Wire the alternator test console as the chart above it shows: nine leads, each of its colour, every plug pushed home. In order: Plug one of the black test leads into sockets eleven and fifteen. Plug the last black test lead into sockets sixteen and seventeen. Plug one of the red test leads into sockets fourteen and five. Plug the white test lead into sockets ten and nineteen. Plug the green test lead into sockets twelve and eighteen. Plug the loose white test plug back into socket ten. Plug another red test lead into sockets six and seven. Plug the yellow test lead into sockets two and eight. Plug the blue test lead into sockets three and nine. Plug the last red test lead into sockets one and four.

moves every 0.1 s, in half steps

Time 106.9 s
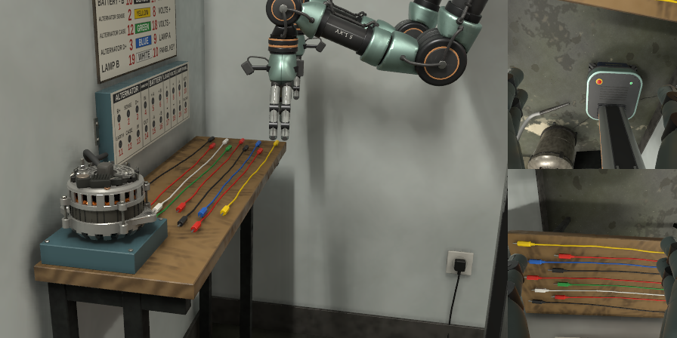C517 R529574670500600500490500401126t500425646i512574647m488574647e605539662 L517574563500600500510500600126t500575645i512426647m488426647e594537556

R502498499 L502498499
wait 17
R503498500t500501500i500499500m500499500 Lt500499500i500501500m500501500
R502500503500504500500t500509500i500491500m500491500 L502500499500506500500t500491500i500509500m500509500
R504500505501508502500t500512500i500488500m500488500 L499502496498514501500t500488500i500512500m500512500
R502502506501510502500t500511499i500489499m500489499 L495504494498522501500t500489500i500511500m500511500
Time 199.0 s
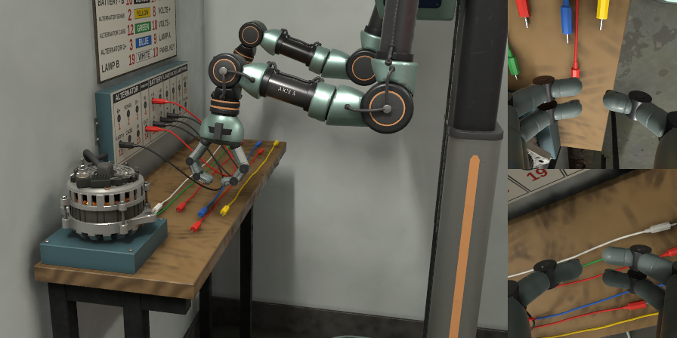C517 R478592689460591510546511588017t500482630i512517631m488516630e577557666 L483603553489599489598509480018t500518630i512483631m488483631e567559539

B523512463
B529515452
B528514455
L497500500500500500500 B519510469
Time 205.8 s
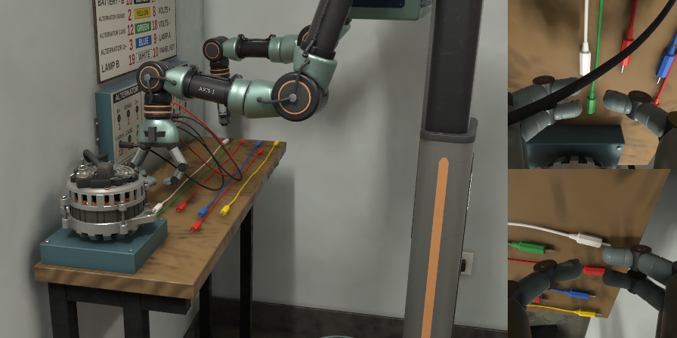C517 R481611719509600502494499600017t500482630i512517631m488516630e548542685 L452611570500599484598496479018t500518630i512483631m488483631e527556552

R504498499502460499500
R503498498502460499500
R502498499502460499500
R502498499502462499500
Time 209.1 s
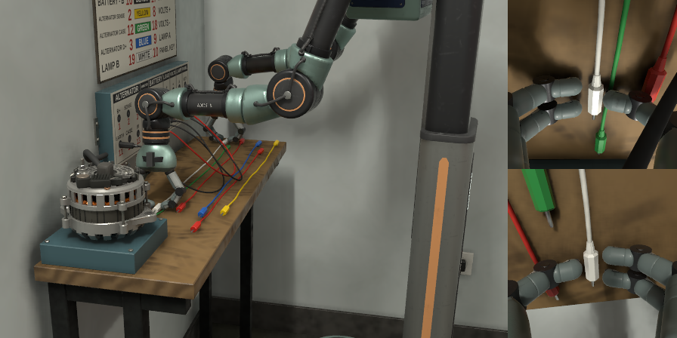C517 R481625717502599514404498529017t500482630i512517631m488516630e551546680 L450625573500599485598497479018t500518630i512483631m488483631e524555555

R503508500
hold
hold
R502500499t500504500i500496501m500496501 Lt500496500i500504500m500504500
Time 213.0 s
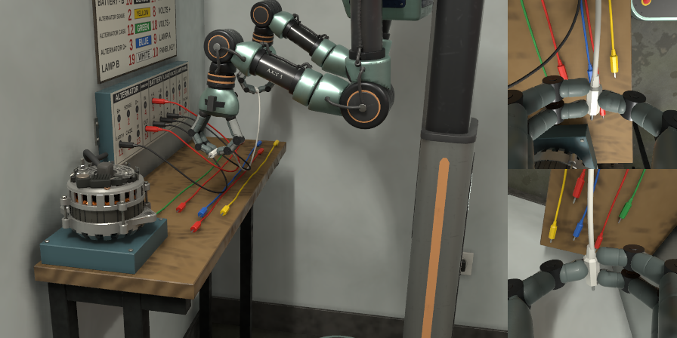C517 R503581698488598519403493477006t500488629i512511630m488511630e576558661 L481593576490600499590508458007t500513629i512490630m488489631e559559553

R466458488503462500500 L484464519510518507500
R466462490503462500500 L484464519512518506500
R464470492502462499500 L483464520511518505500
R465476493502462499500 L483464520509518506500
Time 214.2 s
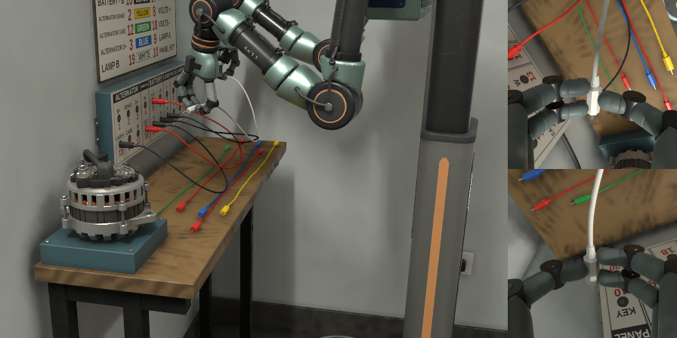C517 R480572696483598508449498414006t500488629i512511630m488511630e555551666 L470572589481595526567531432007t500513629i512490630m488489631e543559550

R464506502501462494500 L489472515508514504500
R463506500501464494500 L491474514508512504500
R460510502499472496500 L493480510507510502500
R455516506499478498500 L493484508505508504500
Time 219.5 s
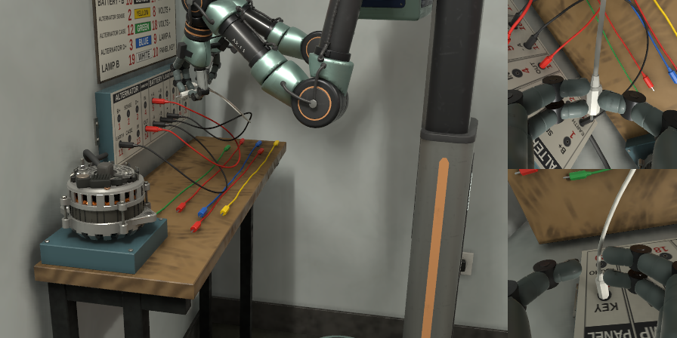C517 R469575698483598506468500405018t500482630i512517631m488517630e549547669 L466564594481592535555540427007t500513629i512490630m488489631e536558547

R541512505500538500500
R541512505500538500500
R544512505498538501500
R544510505498538501500
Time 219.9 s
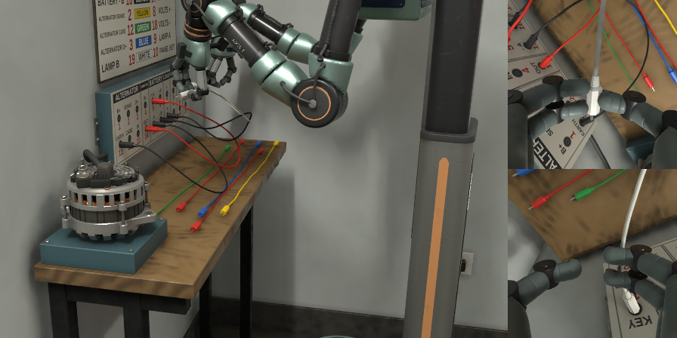C517 R478578699485598510441499419018t500482630i512517631m488517630e556551667 L466565594481592535556540427007t500513629i512490630m488489631e536558547

R542512507500538500500
R541512505500538500500
R540512503498538501500
R540512503500538503500
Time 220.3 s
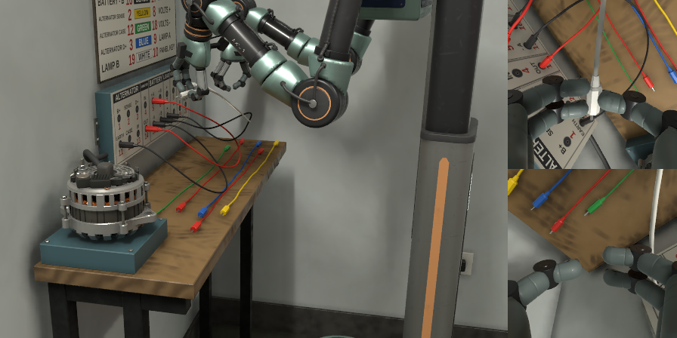C517 R486581700487598513421498439018t500482630i512517631m488517630e562554666 L466565594481592535556540427007t500513629i512490630m488489631e536558547

R541512505501538502500
R544512505500538500500
R541510505498536501500
R541512505498536501500
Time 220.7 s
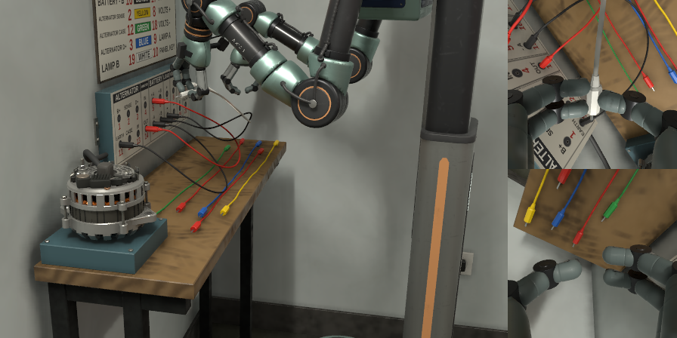C517 R494583701490598516409497459018t500482630i512517631m488517630e569556666 L466565594481592535556540427007t500513629i512490630m488489631e536558547

R541512505498538501500
R535508504500532500500
R528508502500526500500
R521506502500520500500
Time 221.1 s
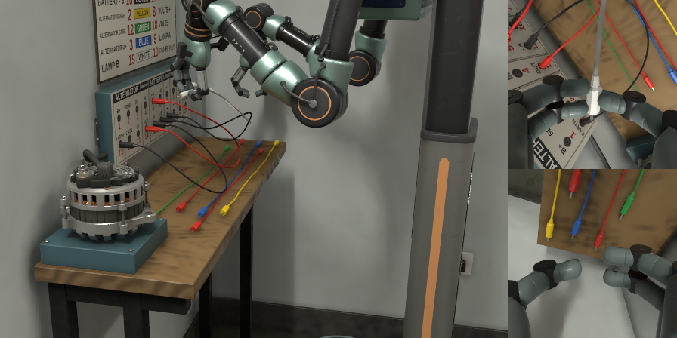C517 R502586702494598518401496485018t500482630i512517631m488517630e575558666 L466565594481592535556540427007t500513629i512490630m488489631e536558547

R514502502500512500500
R508500501500506500500
hold
hold
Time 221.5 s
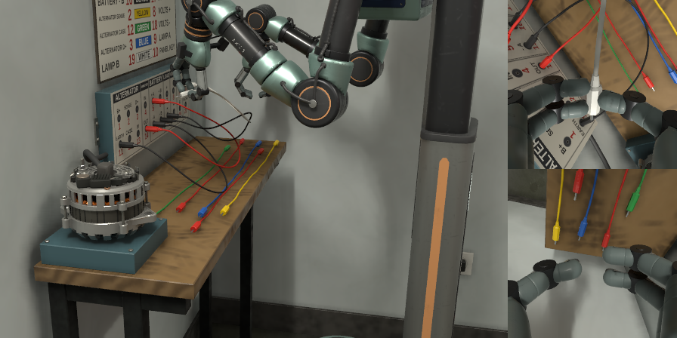C517 R504586703495598518400496491018t500482630i512517631m488517630e576558666 L466565594481592535556540427007t500513629i512490630m488489631e536558547

hold
Li500515490 B499496498
B495486491
B490471482
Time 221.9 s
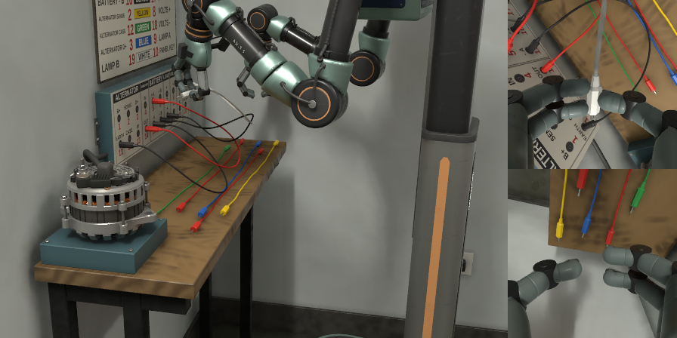C517 R507586706495598519400497493018t500482630i512517631m488517630e578558668 L467565597482591536554540426007t500513629i512490630m488489631e537558550

B485457473
B481448468
B480446466
B482451469
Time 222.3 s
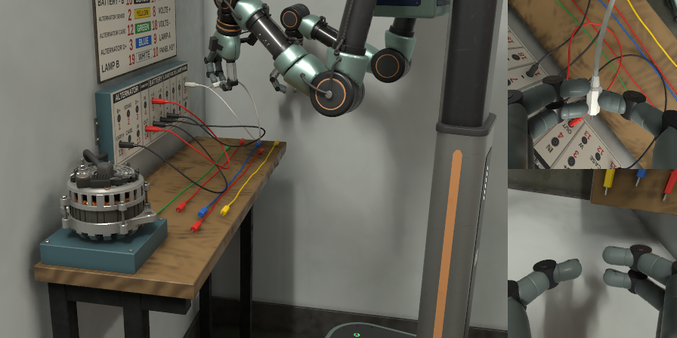C517 R534587732496598518400496502018t500482630i512517631m488517630e599558685 L485564628485592537547540421007t500513629i512490630m488489631e547558571

B486460475
B491473483
hold
R495498494 L495502494502500499500
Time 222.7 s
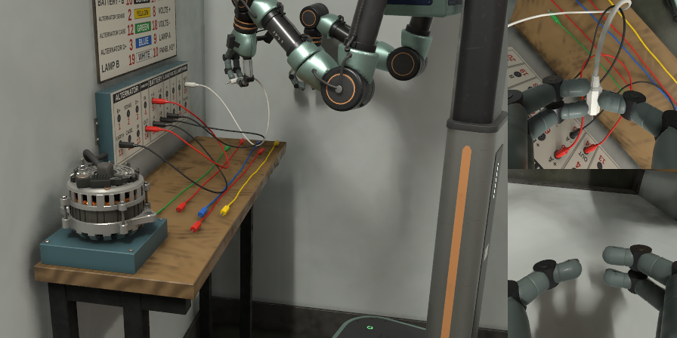C517 R545586741497598518400496506018t500482630i512517631m488517630e611558694 L492564639486592537544539419007t500513629i512490630m488489631e553558582

hold
hold
hold
L508494504
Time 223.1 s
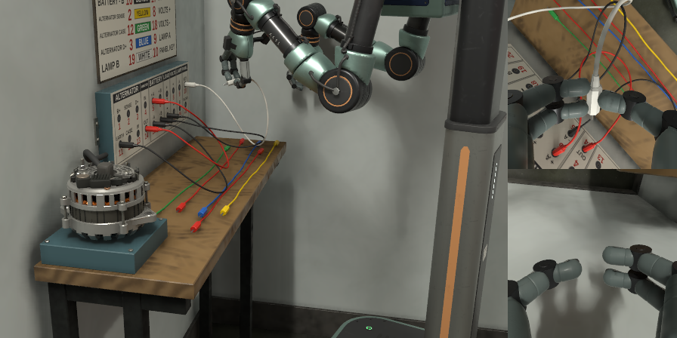C517 R544586740498598519400496506018t500482630i512517631m488517630e611558693 L490565638487592538544540420007t500513629i512490630m488489631e553558581

hold
hold
hold
hold
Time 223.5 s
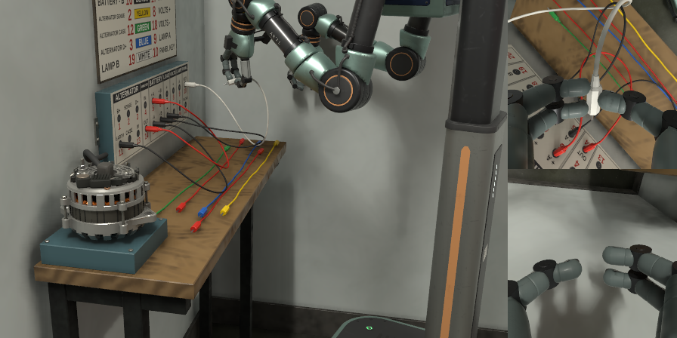C517 R544586740497598519400496506018t500482630i512517631m488517630e611558693 L491565638487592538544540420007t500513629i512490630m488489631e553558582

hold
L493510520502508503500
L480522544505518506500
L466534565509526509500
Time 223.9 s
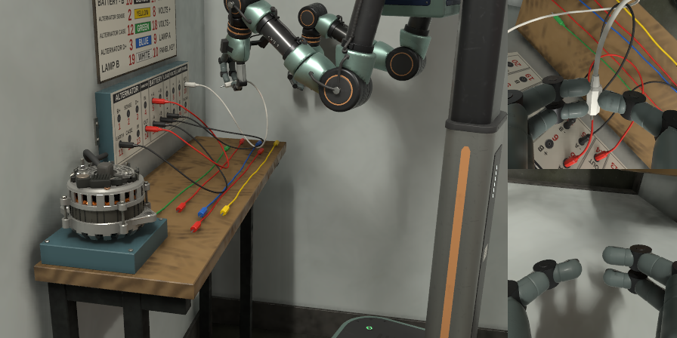C517 R545586740497598519400496506018t500482630i512517631m488517630e611558693 L488568644488590541536543417007t500513629i512490630m488489631e553558585

L458542578511530512500
L456546582512532513500
L455546585512534513500
L456544582512534513500
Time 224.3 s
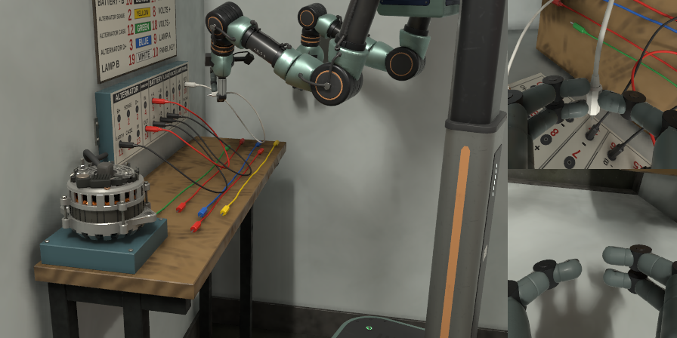C517 R544586740497598519400496506018t500482630i512517631m488517630e611558693 L479577660491586550515550415007t500513629i512490630m488489631e550556595

L455546585512534513500
L454546586512534513500
L455542580511530512500
L456536565507522510500
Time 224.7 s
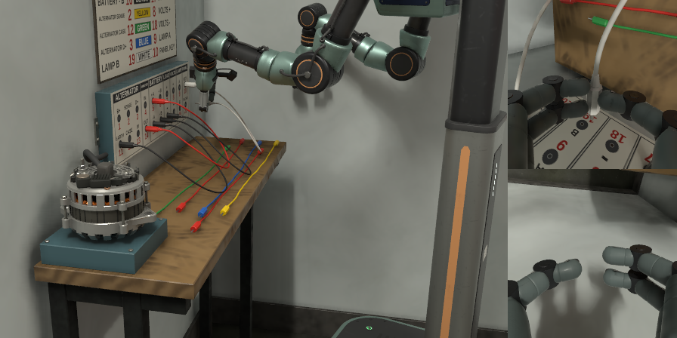C517 R544586740497598519400496506018t500482630i512517631m488517630e611558693 L468588679498581558489558419007t500513629i512490630m488489631e540551604

L459528545505514506500
L462520530
L467516519
L480508510
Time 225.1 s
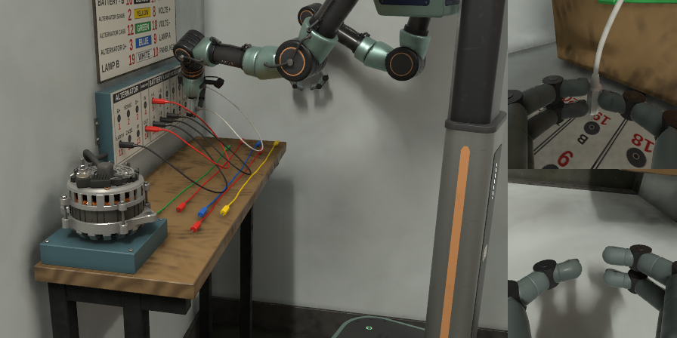C517 R544586740497598519400496506018t500482630i512517631m488517630e611558693 L461592686499580559484559421007t500513629i512490630m488489631e530545609

hold
hold
L502496499501500502500
hold
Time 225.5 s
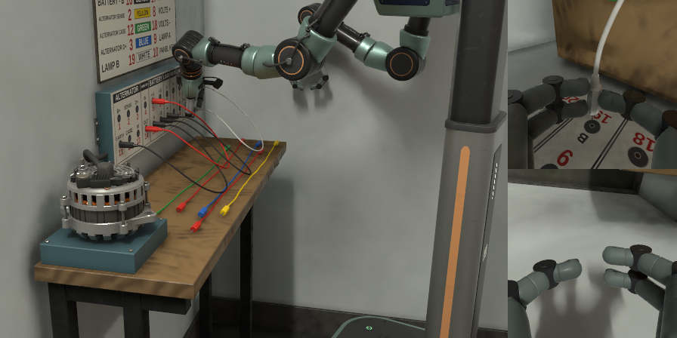C517 R545586740497598519400496506018t500482630i512517631m488517630e611558693 L460592686498580560484559421007t500513629i512490630m488489631e530545610

hold
L494498499500498500500
L489496498500496500500
L487498499
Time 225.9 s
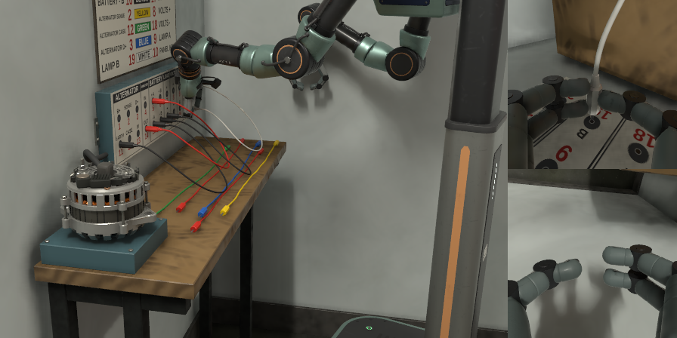C517 R544586740497598519400496506018t500482630i512517631m488517630e611558693 L459592686497580560485559421007t500513629i512490630m488489631e529544610

L490502503
L491500501
L490496500
hold
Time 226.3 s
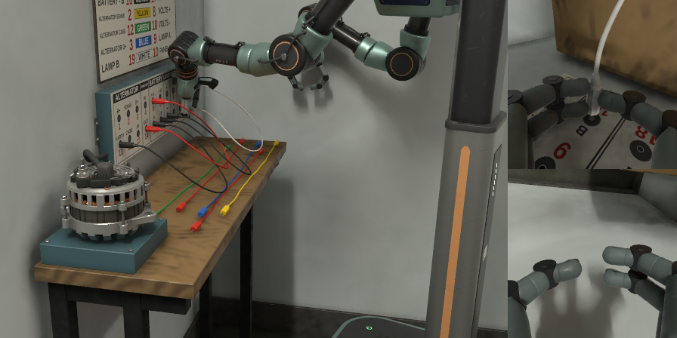C517 R545586740497598519400496506018t500482630i512517631m488517630e611558693 L457593687498580560485559420006t500513629i512490630m488490631e527543610

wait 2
L494498499
L488498501
L480498503500500500500
L477498502
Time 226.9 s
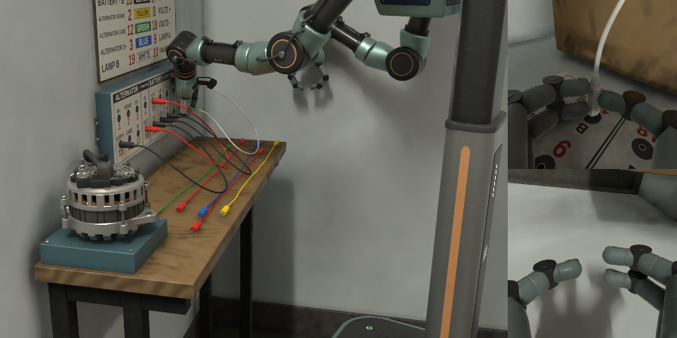C517 R545586740497598519400496506018t500482630i512517631m488517630e611558693 L456593687498580560485559420006t500513629i512490630m488490630e525541611

L471496501t500484490i500515489
L471496501t500484489i500513492
hold
L486496501
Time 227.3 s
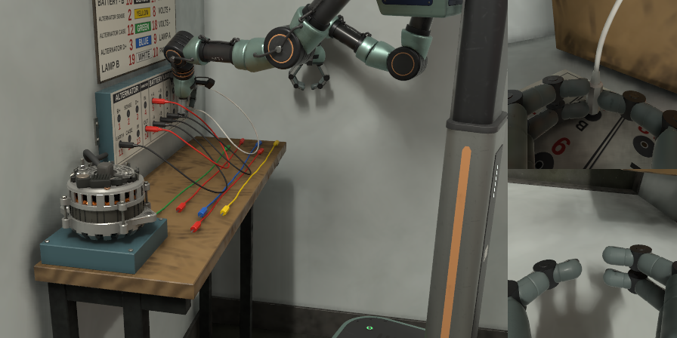C517 R545586740497598519400496506018t500482630i512517631m488517630e611558693 L455593687499580560485559420006t500513629i512490630m488490631e523539612

L493496498
L498498497
L499498498
hold
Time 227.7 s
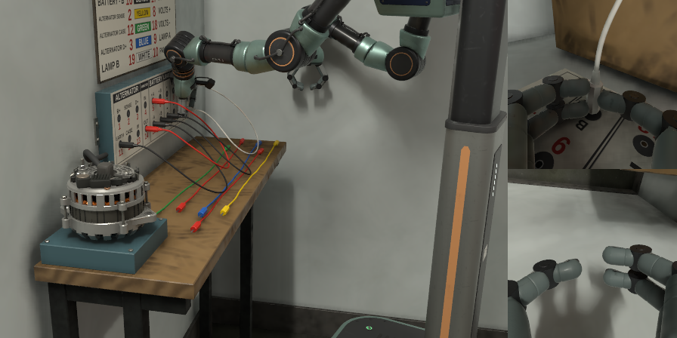C517 R544586740497598518400496506018t500482630i512517631m488517630e611558693 L455593687498580560485559420006t500513629i512490630m488490631e524541611

hold
L500498497
hold
hold
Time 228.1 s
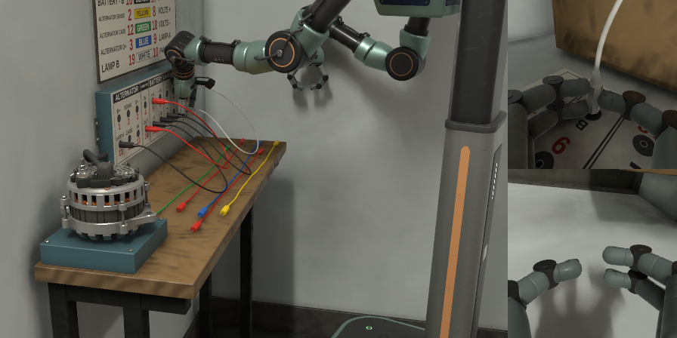C517 R544586740497598519400496506018t500482630i512517631m488517630e611558693 L455593687498580560485559420006t500513629i512490630m488490631e524541611

hold
L502498499
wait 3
Lt500488493i500509495m500511494
Lt500496498i500503499m500503498
Lt500501500i500499500m500499500
Lt500502500i500498500m500498500
Lt500504500i500497500m500496500
Lt500505500i500495500m500495500
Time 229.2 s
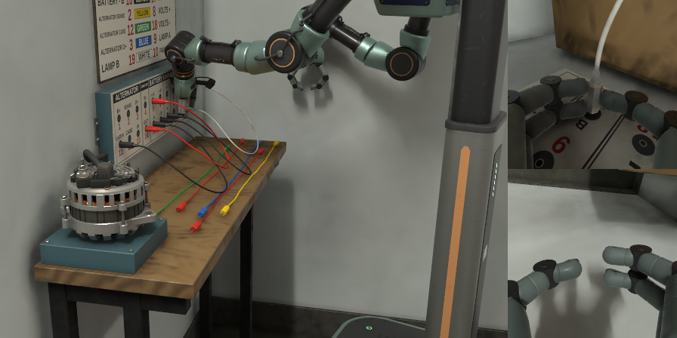C517 R544586740497598519400496506018t500482630i512517631m488517630e611558693 L455593687498580560485559420011t500516629i512488630m488488631e525541611

Li500494500m500495499
Lt500501500i500496500
hold
hold
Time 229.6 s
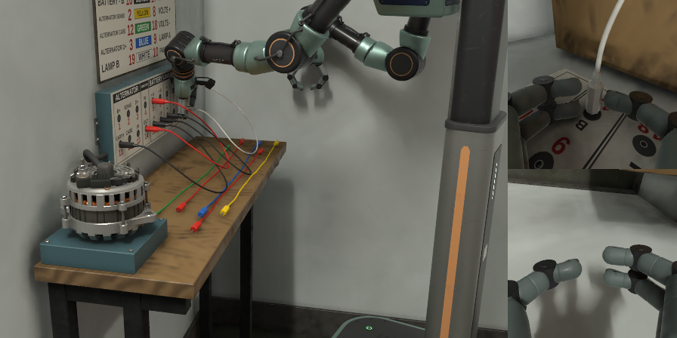C517 R544586740497598519400496506018t500482630i512517631m488517630e611558693 L455593687498580560485559420019t500519629i512483630m488483630e525541611

L503498498
L506500498501502502500
L509502499
L507500500
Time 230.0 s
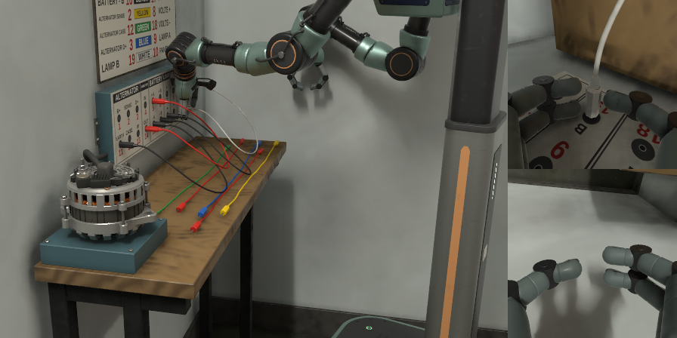C517 R544586740497598519400496506018t500482630i512517631m488517630e611558693 L456593687498580560484559421019t500518629i512483630m488483630e525542611

L504498499500500503500
Lt500498500m500501500
L503498498500500500500t500494500i500505500m500505500
L502498499
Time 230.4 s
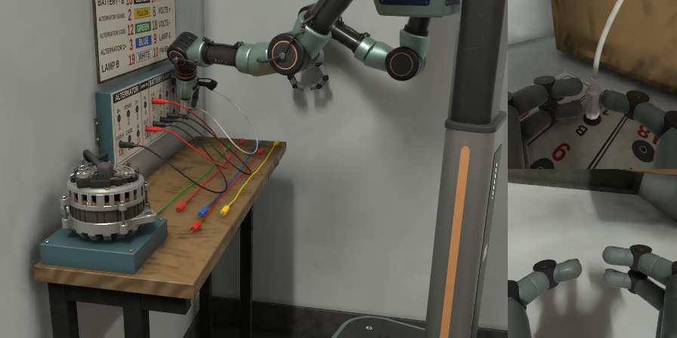C517 R544586740497598519400496506018t500482630i512517631m488517630e611558693 L456593687497580560484559421013t500515630i512485630m488485630e526542611

Lt500496500i500505500m500505500
Lt500502500i500499500m500505500
Lt500498498i500503499m500503499
Lt500490493i500508495m500507495
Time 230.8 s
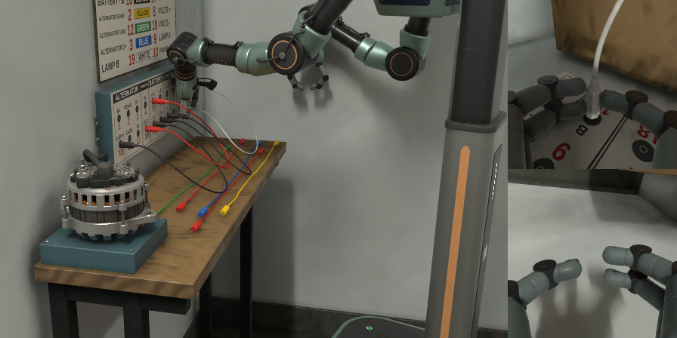C517 R544586740497598519400496506018t500482630i512517631m488517630e611558693 L456593687497580560484559421010t500515629i512487630m488488631e526542611

Lt500484489i500513492m500511492
Lt500484490i500512493m500512493
Li500513493m500512493
hold
hold
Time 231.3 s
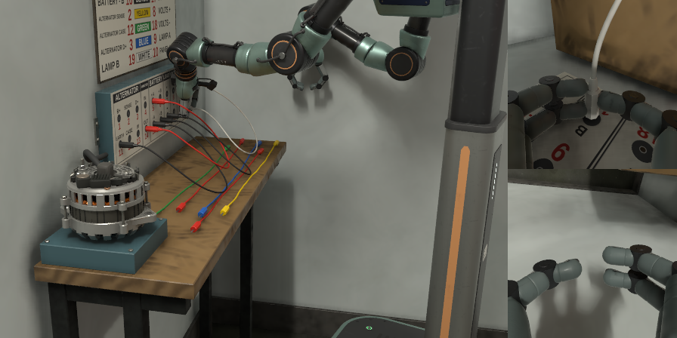C517 R544586740497598519400496506018t500482630i512517631m488517630e611558693 L456593687497580560484559421007t500512628i512488629m488489630e526542611

L496498498500502500500
L490498500
L487496499
L484496499
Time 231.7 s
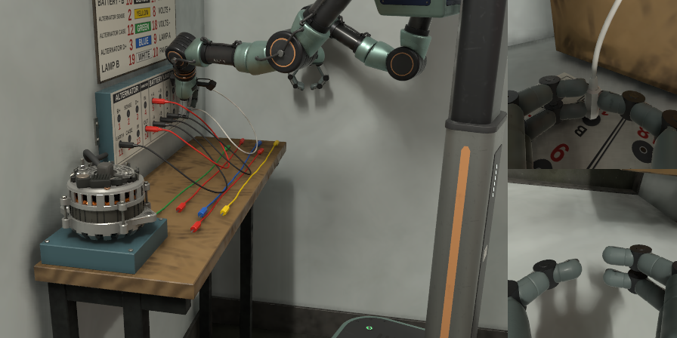C517 R545586740497598519400496506018t500482630i512517631m488517630e611558693 L456594687498580560483559421007t500512628i512488629m488489630e524541611

L481498501
L481498504
L480496503
L481496501
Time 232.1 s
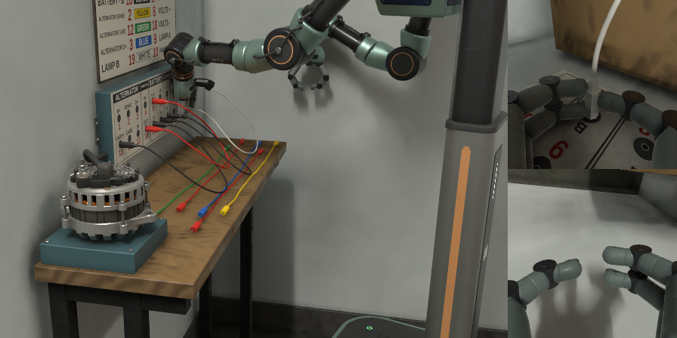C517 R545586740497598519400496506018t500482630i512517631m488517630e611558693 L455594687498580560483559421007t500512628i512488629m488489629e523539611

hold
L486496501
L492498499
L499498498
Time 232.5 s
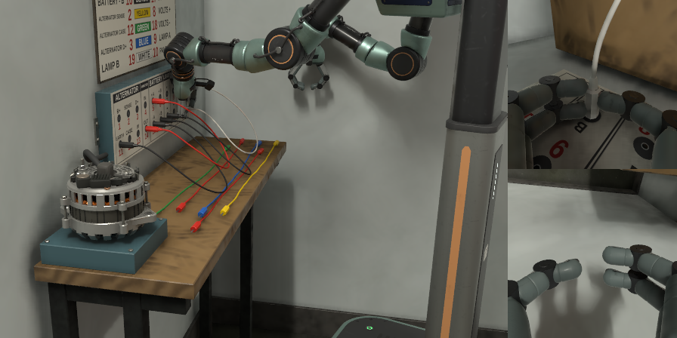C517 R545586740497598519400496506018t500482630i512517631m488517630e611558693 L455594687498580560483559421007t500512628i512488629m488489629e523540611

L503498498
L503498498
L503498498500502500500
hold
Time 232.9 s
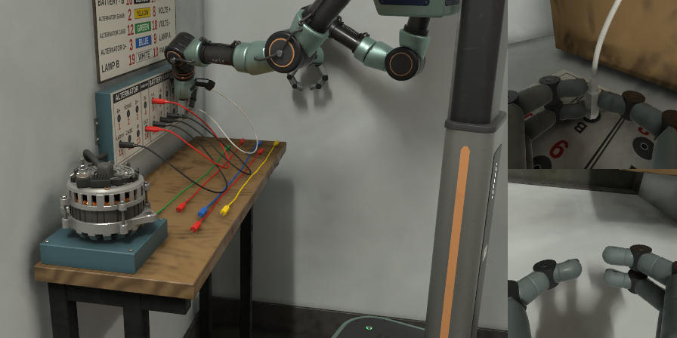C517 R544586740497598519400496506018t500482630i512517631m488517630e611558693 L455594687498580560483559421007t500512628i512488629m488489630e524541611

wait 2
Lt500492496i500507497m500507497
L502498499t500500499i500501500m500501500
Lt500501500i500499500m500499500
Lt500502500i500498500m500497500
Lt500503499i500497499m500497499
hold
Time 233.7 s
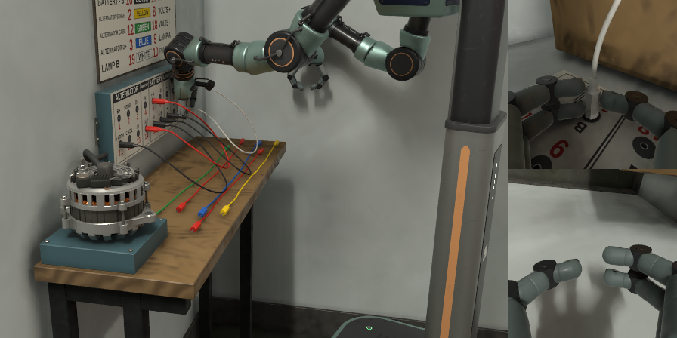C517 R544586740497598519400496506018t500482630i512517631m488517630e611558693 L455594687498580560482559421013t500516628i512485630m488486630e524541611

hold
L502498499t500501501m500499501
Li500499501m500499501
Lm500499501
L500496500m500499500
hold
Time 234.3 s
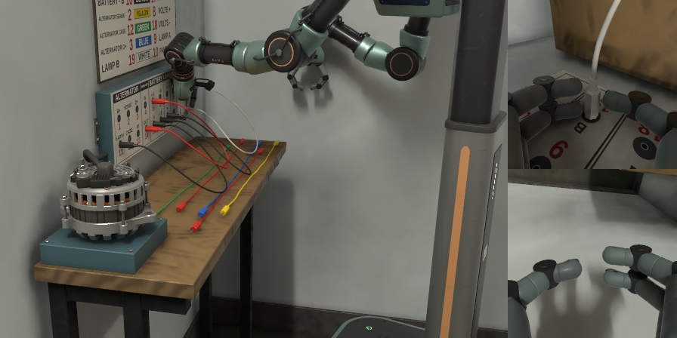C517 R544586740497598519400496506018t500482630i512517631m488517630e611558693 L455594687498580560482559421017t500518629i512483630m488484630e524540611

L510492493m500499500
L526482481
L540474466497494500500
L543468454495484496500
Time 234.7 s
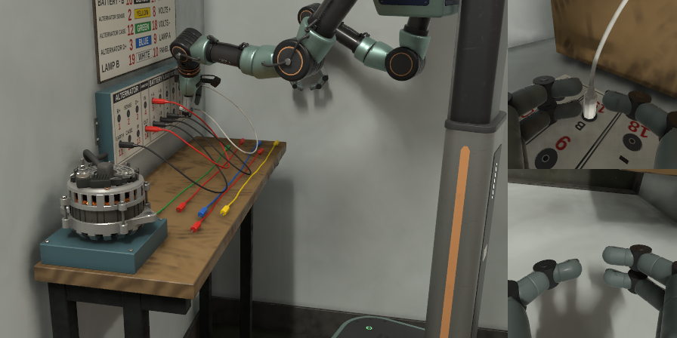C517 R544586740497598518400496506018t500482630i512517631m488517630e611558693 L459591684497580559484558420017t500518629i512483630m488483630e529545608

L536468444491476494500
L524470441487468492500
L515470439486464491500
L514470438486464491500
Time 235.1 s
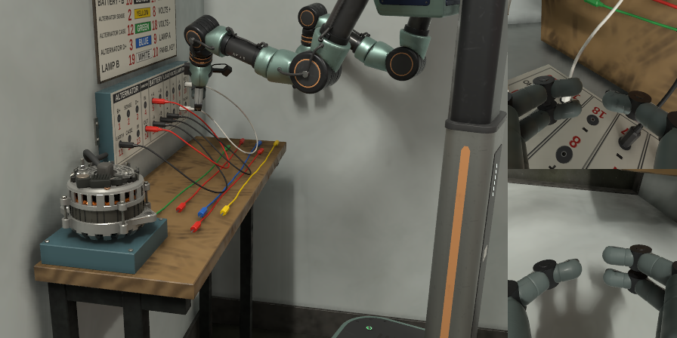C517 R544586740497598518400496506018t500482630i512517631m488517630e611558693 L465584670488586550508551414017t500518629i512483630m488483630e538551603

L513470436486464491500
L514470438486464491500
L514468438486464491500
L515470439486464491500
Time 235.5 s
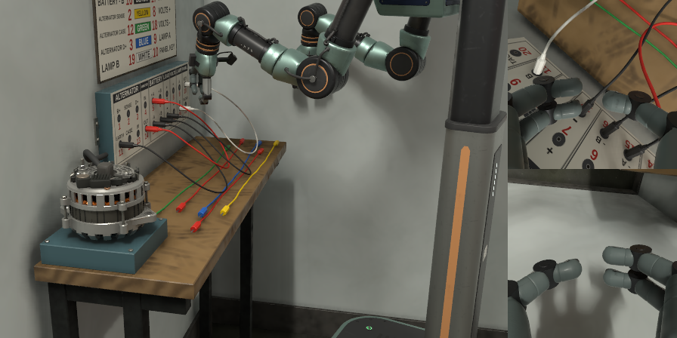C517 R544586740497598519400496506018t500482630i512517631m488517630e611558693 L467578657483591537533541415017t500518629i512483630m488483630e542553600

L513472443486466491500
L512474449487470492500
L509480461489476495500
L507486472492484496500
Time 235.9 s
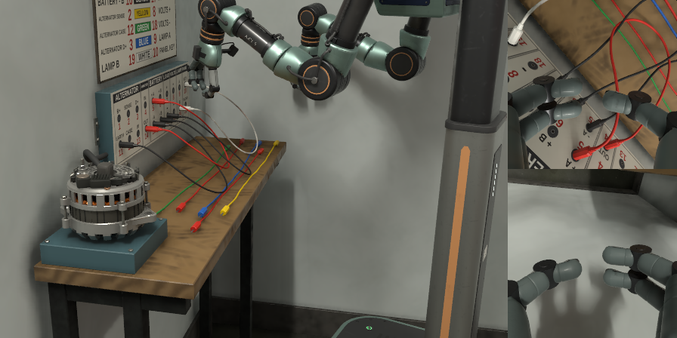C517 R544586740497598519400496506018t500482630i512517631m488517630e611558693 L469573647481595526552532421017t500518629i512483630m488483630e543554598

L505490484496490498500
hold
hold
hold
B500503505
